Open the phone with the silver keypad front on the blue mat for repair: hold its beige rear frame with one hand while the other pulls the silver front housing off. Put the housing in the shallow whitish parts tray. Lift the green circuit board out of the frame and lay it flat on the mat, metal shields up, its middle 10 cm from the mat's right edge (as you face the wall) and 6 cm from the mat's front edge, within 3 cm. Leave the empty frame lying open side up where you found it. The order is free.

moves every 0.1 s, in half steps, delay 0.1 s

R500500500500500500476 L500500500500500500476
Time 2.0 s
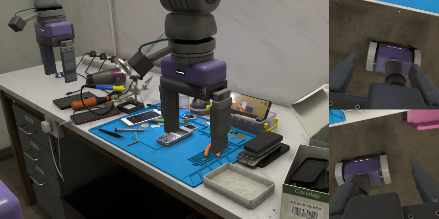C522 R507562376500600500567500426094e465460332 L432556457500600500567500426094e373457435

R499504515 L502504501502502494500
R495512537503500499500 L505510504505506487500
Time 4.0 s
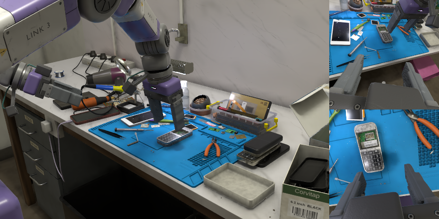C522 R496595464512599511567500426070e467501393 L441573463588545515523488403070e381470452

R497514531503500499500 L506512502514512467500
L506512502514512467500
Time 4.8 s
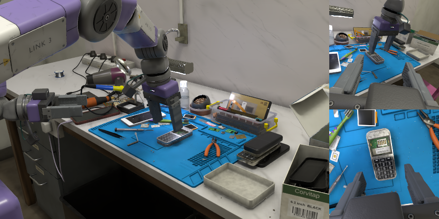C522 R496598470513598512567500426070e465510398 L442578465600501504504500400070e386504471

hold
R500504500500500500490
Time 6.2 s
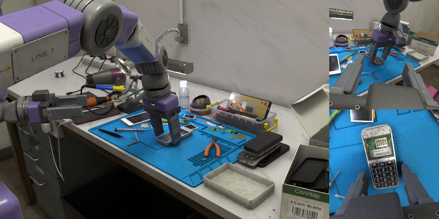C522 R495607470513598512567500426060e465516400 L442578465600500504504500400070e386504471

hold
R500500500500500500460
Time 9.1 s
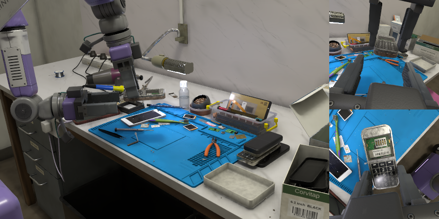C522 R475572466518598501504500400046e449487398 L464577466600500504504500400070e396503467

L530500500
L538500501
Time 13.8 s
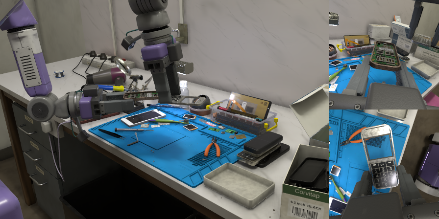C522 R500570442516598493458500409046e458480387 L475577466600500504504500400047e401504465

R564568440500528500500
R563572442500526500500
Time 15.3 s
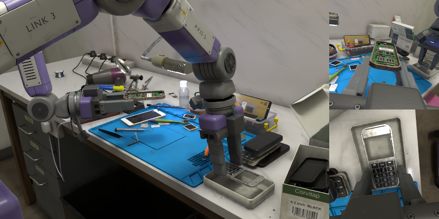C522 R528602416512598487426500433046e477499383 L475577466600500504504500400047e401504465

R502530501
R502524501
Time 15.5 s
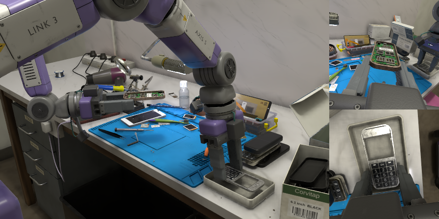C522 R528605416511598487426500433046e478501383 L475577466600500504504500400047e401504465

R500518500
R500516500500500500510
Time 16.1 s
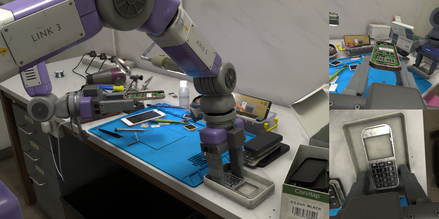C522 R528609416511598487426500433055e479505384 L475577466600500504504500400047e401504465

hold
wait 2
R500478500
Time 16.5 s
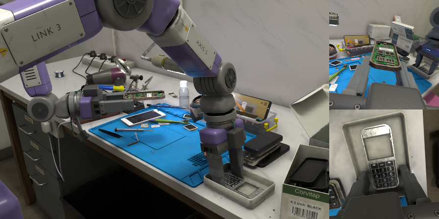C522 R528609416511598487426500433055e479505384 L475577466600500504504500400047e401504465

R499454502
R489434513506504502500
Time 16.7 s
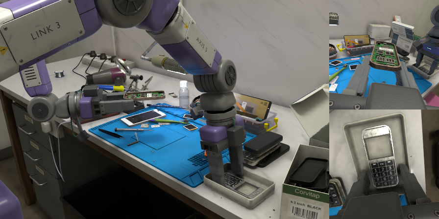C522 R529606416512598487426500433055e478504384 L475577466600500504504500400047e401504465

R475428523509510503523
R460432539517518506500
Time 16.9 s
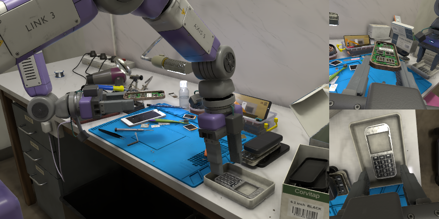C522 R527599418511599489425501434055e477499383 L475577466600500504504500400047e401504465

R449440554520522509500
R443444558522524510500
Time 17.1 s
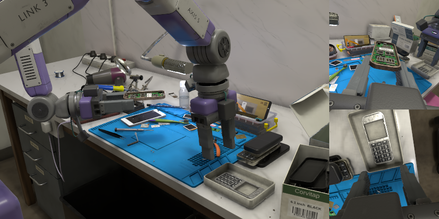C522 R522592423508600495420503440055e475493381 L475577466600500504504500400047e401504465

R442446560524526511500
R442444560524526511500
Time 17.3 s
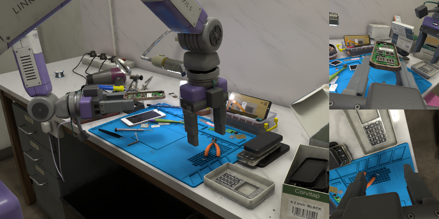C522 R516586429504600503415505448074e473488380 L475577466600500504504500400047e401504465

R444444561524526511500
R445444559524526511500
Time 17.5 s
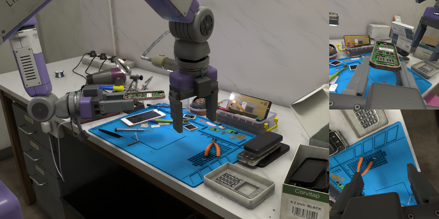C522 R510580435501599511410506457078e471484379 L475577466600500504504500400047e401504465

R445444559524524509500
R445442559524524509500
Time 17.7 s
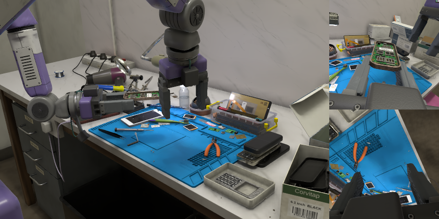C522 R504574442499598520406506466078e468480378 L475577466600500504504500400047e401504465

R442446560524526511500
R441460564522524510500
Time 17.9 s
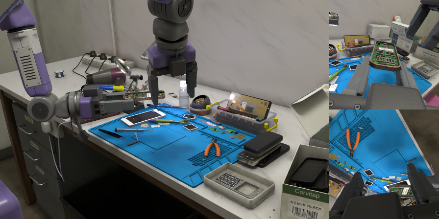C522 R498568448498596529403505476078e465476376 L475577466600500504504500400047e401504465

R438476567522522510500
R441500562518520509500
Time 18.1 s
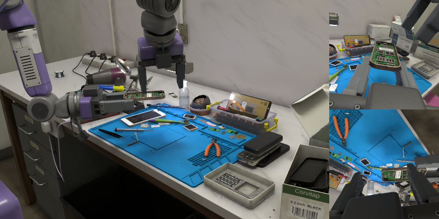C522 R492564455497593537401503485078e462473376 L475577466600500504504500400047e401504465

R452516551515516505500
R463520538509510503500
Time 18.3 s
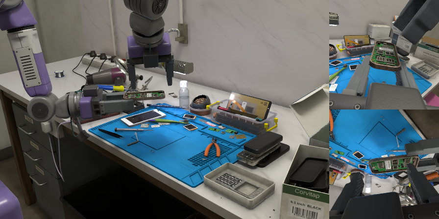C522 R486565461498590543400501492078e460473378 L475577466600500504504500400047e401504465

R473514527508506503500
R486506514504504501500e502506505
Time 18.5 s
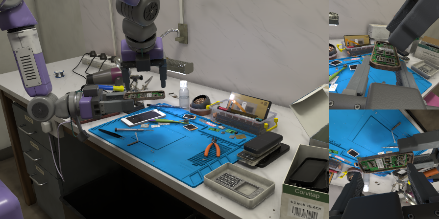C522 R482567465498589546400500495078e458474380 L475577466600500504504500400047e401504465

R496502505
hold
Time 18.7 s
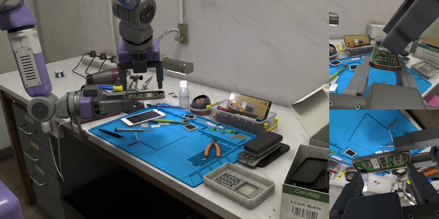C522 R481568466498588547400500496078e458474381 L475577466600500504504500400047e401504465

hold
R502510501500498500500
R502522501
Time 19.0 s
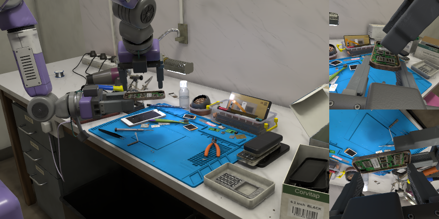C522 R481568466498588547400500496078e458475381 L475577466600500504504500400047e401504465

R502522501
R499516502
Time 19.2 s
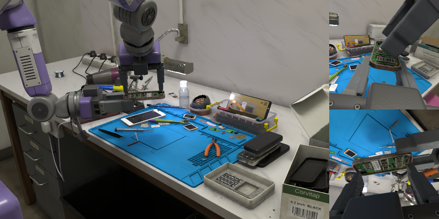C522 R481570466498588547400500496078e459476381 L475577466600500504504500400047e401504465

R500512500
R500512500
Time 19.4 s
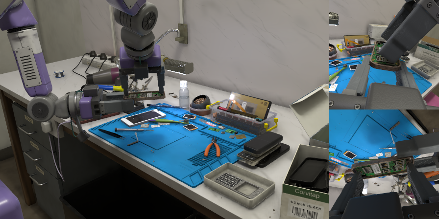C522 R481571467498588547400500496078e460477382 L475577466600500504504500400047e401504465

hold
hold
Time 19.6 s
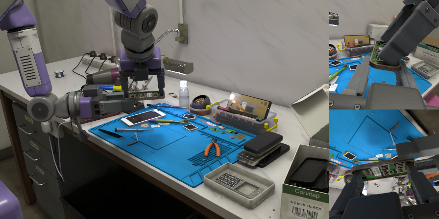C522 R481573467498588547400500496078e460477382 L475577466600500504504500400047e401504465

R500502500500498500497
hold
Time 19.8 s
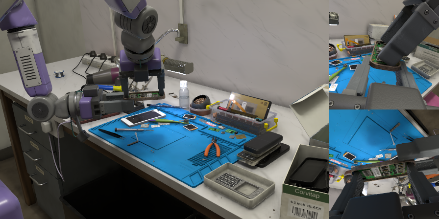C522 R481573467498588547400500496078e460477382 L475577466600500504504500400047e401504465

R501502498500500500500
hold
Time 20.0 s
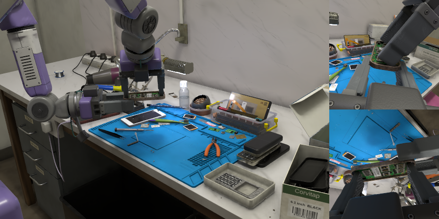C522 R481573467497588547400500495078e460478382 L475577466600500504504500400047e401504465

R500500500500500500497
hold
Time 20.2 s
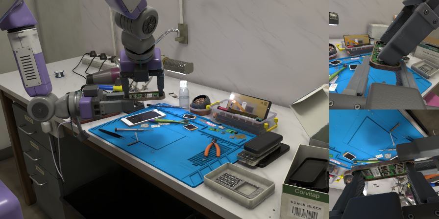C522 R481573466498588547400500495075e460477382 L475577466600500504504500400047e401504465

R500502500500500500497
R500502500
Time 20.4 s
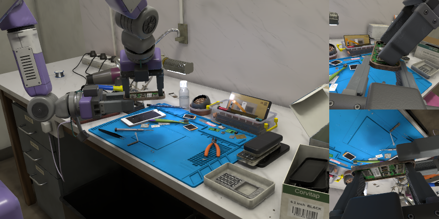C522 R481573467497588547400500495073e460478382 L475577466600500504504500400047e401504465

hold
hold
R500488500
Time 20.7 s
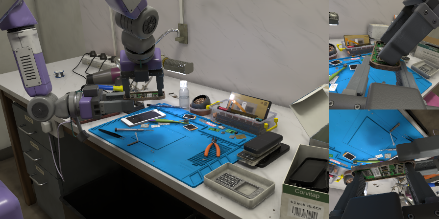C522 R481573467497588547400500495072e461478382 L475577466600500504504500400047e401504465

R501476498
R508472490500496500500
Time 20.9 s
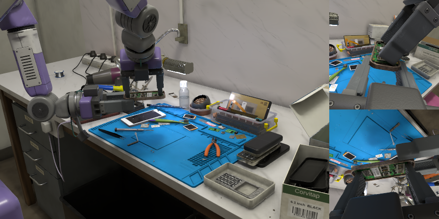C522 R481571466497588547400500495072e460476381 L475577466600500504504500400047e401504465

R515480476500490500500
R529490455500482500500
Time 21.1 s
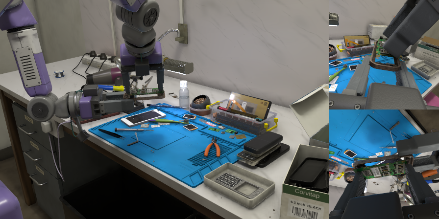C522 R482569465497588547400500493072e460476381 L475577466600500504504500400047e401504465

R538498437500476500500
R548504420500470500500
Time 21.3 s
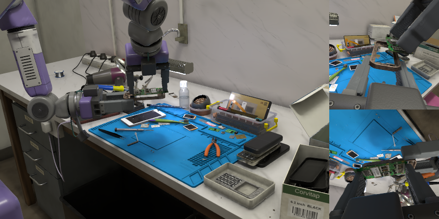C522 R486568460493588546401500486072e463475376 L475577466600500504504500400047e401504465

R553508411500464500500
R555522413500460500500
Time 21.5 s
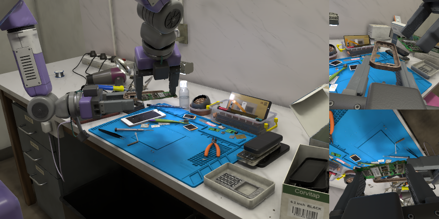C522 R491568451488588545403500474072e469475370 L475577466600500504504500400047e401504465

R547542428499460502500
R534574459499464502500
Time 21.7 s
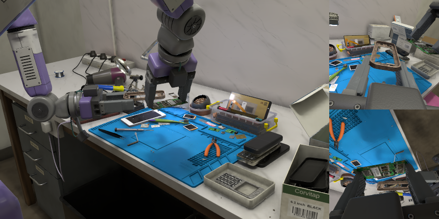C522 R497571442482588543408500460072e475477363 L475577466600500504504500400047e401504465

R523598489500470500500
R512608507500474500500
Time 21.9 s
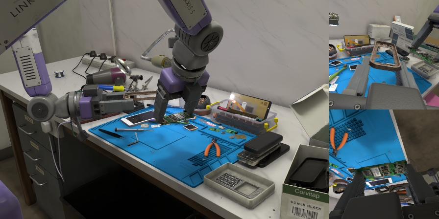C522 R500580438476588540414499449072e481483362 L475577466600500504504500400047e401504465

R511604510500476500500e537594528
R507588509500480500500
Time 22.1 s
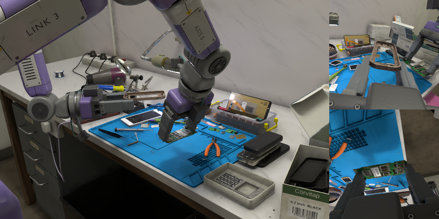C522 R501591439472588538419499441072e485492365 L475577466600500504504500400047e401504465

R507570509500486500500
R504548508501492498500
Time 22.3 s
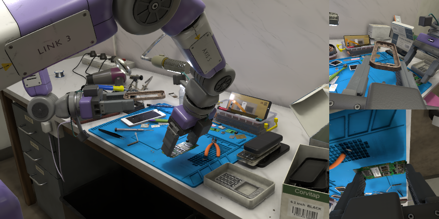C522 R502600440469588535424499435072e488502368 L475577466600500504504500400047e401504465

R501532503501496498500
R502522501
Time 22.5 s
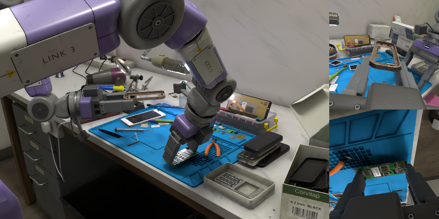C522 R502605441469588535425500433072e489507370 L475577466600500504504500400047e401504465

R500520500500500500508
R500512500
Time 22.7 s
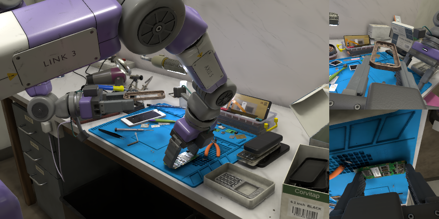C522 R502608441468588535426500433072e490510370 L475577466600500504504500400047e401504465

R500502500500500500500
R500500500
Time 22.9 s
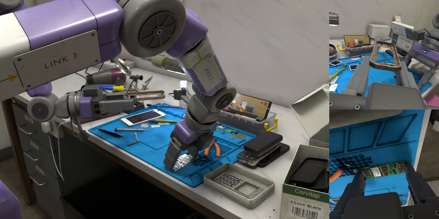C522 R502608441468588535426500433072e490510371 L475577466600500504504500400047e401504465

hold
hold
hold
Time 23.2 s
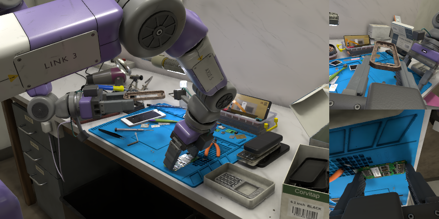C522 R502608441468588535426500433078e490510371 L475577466600500504504500400047e401504465

hold
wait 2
R500478500500498500500
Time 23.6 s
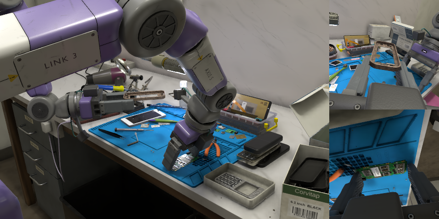C522 R502608441468588535426500433080e490510371 L475577466600500504504500400047e401504465

R497456501499496497497
R496442505496488488500
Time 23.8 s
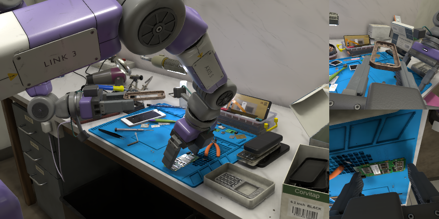C522 R502605441468588534426500433080e489509370 L475577466600500504504500400047e401504465

R491442507492480482500
R490438511490476480500
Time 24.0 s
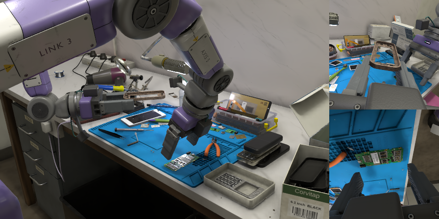C522 R502599441471591531430502429077e488504371 L475577466600500504504500400047e401504465

R488436510491474478497
R490436509489472477500
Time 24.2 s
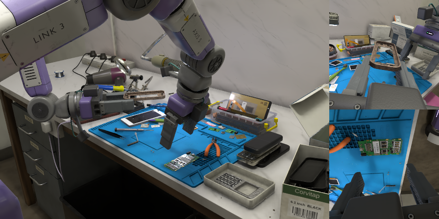C522 R501593443476594525437505422074e484498373 L475577466600500504504500400047e401504465

R490436509489472477497
R491436512489472477500
